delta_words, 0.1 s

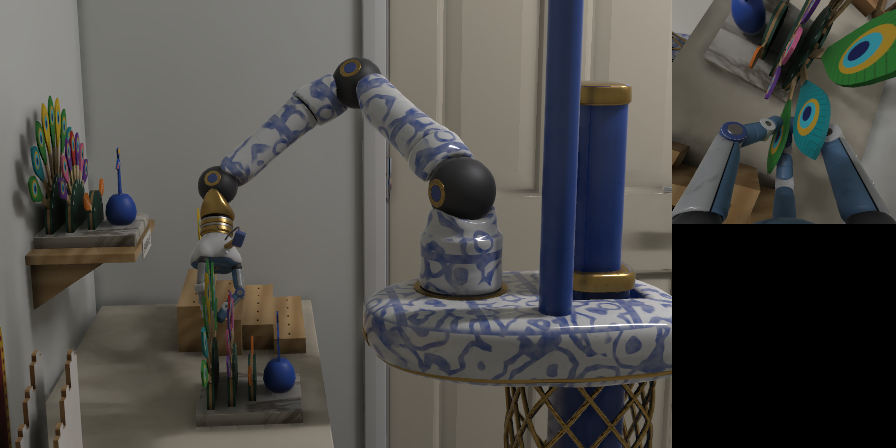R -220 508 1677, 1 83 -56, -100 -3 -6, 0, tips 0 -10 145, 6 4 145, -5 4 146. Base. Camera 1394, 0 20 98, 100 1 0

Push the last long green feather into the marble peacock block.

R left 2 up 1 away 1t500500500i501500500m500499500 B500500500
